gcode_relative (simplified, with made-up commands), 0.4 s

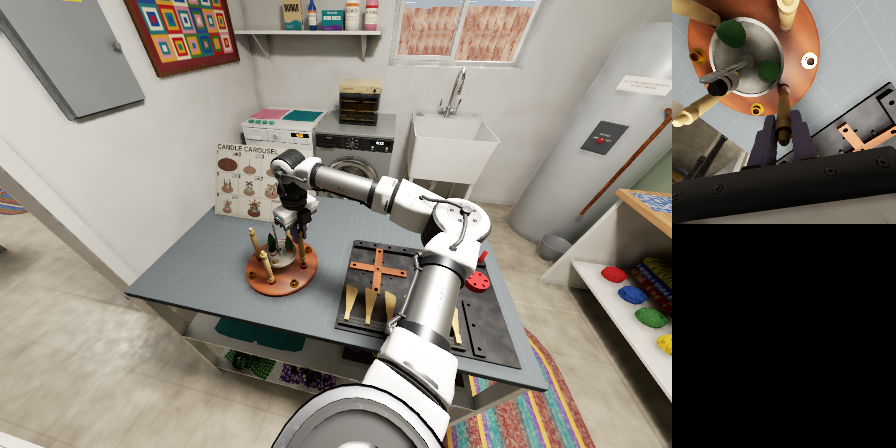R 687 222 979, 0 0 -100, 87 -50 0, 17. Base. Camera 252 18 1441, 73 16 -66, 21 -98 0

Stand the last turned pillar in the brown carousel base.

G91 G1 X-0.6 Y1.1 Z-2.1 A0.0 B0.0 C0.0 S0.0
